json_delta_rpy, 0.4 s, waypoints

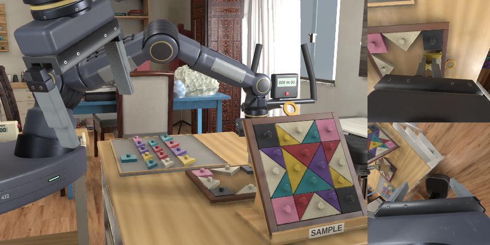R 603 -236 1125, 0 39 -92, 4 -92 -39, 110. L 555 502 866, 0 0 -100, 81 59 0, 14. Base. Camera 919 -591 1197, -48 86 -19, 87 49 -1

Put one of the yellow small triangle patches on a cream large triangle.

{"right": {"position": {"x": 0.1, "y": 0.0, "z": -0.1}}, "left": {"position": {"x": 0.4, "y": -0.1, "z": -22.3}, "rotation": {"roll": 0.0, "pitch": 0.1, "yaw": 0.5}, "grip": 0.10}, "base": {"forward": 0.1, "left": 0.0, "turn_left": 0.0}}
